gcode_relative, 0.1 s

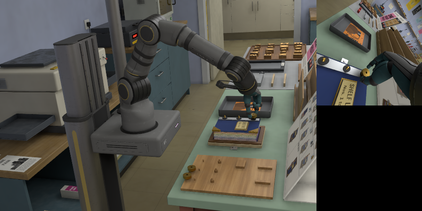R 498 -5 76, 1 0 -100, 41 91 0, 17, tips 12 18 105, 13 60 105, 6 37 62. Base. Camera 635 -1274 588, -34 88 -34, 94 32 -10

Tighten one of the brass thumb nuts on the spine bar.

G91 G1 X-0.6 Y-0.7 Z-0.7 A-0.3 B-0.3 C11.4 S17.1
